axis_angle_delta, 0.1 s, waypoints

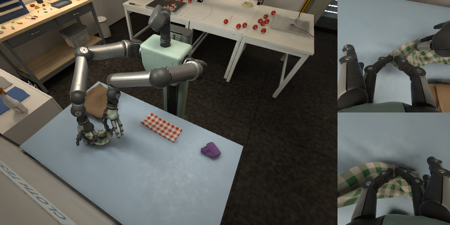R 703 -183 889, 24 18 -95, 59 -81 0, 1, tips 0 -10 146, 23 79 144, 0 9 148, -23 79 145. L 615 -82 973, 56 4 -83, 7 -100 0, 0, tips 0 9 146, 23 -90 139, 0 -8 148, -23 -80 144. Base. Camera 874 486 1824, -52 -30 -80, -49 87 0

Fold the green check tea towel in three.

right position: 0.5 0.2 2.6; rotation: 0.28 -0.62 -0.74 7.0; gripper: 0.0; thumb: 0.0 1.1 -0.5; middle: 0.0 -1.3 -0.5; ring: 0.0 0.1 0.0
left position: 1.0 2.4 1.2; rotation: -0.14 0.99 -0.06 2.4; thumb: 0.0 -0.9 -0.4; index: 0.0 0.0 0.0; middle: 0.0 1.2 -0.5; ring: 0.0 0.0 0.0
base: 0.0 0.0 0.0
